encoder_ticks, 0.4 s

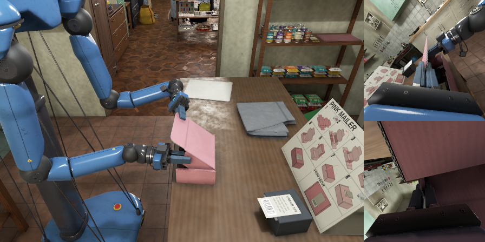R joints -29 -13 101 -94 -34 99, 535 -101 922, 100 -8 0, 8 99 8, 12. L joints 11 4 101 81 -91 51, 498 70 986, 20 -97 -17, -60 1 -80, 6. Torso joints 673. Base. Camera 583 -805 1571, -8 82 -56, 100 8 -2
1713,1895,3193,977,1661,3178,12,2169,2095,3193,2964,1008,2623,6,673,0,0,2048

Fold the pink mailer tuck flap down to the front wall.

1699,1879,3206,980,1648,3179,30,2169,2095,3193,2964,1007,2623,0,673,0,0,2048
